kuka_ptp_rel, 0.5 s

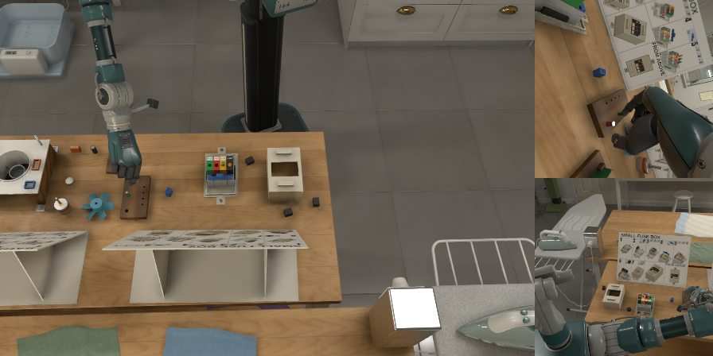R joints 29 113 -70 103 56 -6 20, 373 -598 53, 12 -37 -92, 99 15 6, 22, tips 15 21 124, 15 73 126, 7 44 74, -10 40 66, -21 39 60. Torso joints 695. Base. Camera 1096 -512 1172, -44 21 -87, 38 92 2

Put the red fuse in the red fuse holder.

PTP_REL {A1 7.28, A2 -3.01, A3 -5.82, A4 -0.92, A5 -4.66, A6 -1.77, A7 1.22}
GRIP(10.1)
SET_thumb({thumb_x -0.1, thumb_y 7.4, thumb_z -0.4})
SET_index({index_x 0.2, index_y -12.4, index_z -0.4})
